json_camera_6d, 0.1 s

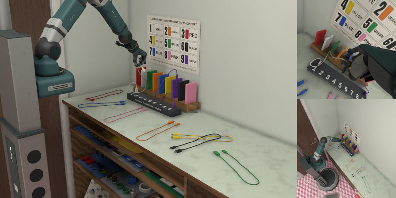R -51 -185 2147, -3 89 45, 78 -26 57, 0, tips 17 43 107, 23 50 107, 7 45 62. Base. Camera 732, -1 -95 -32
{"arm": {"position": [-0.051, -0.185, 2.147], "rotation": [-0.626, -0.362, 0.691, 0.780, -0.261, 0.569], "gripper": 0.000, "thumb": [0.017, 0.043, 0.107], "index": [0.023, 0.050, 0.107], "middle": [0.007, 0.045, 0.062]}, "base": [0.000, 0.000, 0.000]}

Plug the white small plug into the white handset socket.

{"arm": {"position": [-0.054, -0.155, 2.118], "rotation": [-0.620, -0.341, 0.707, 0.785, -0.251, 0.567], "gripper": 0.000, "thumb": [0.018, 0.050, 0.102], "index": [0.020, 0.043, 0.103], "middle": [0.007, 0.045, 0.062]}, "base": [0.000, 0.000, 0.000]}
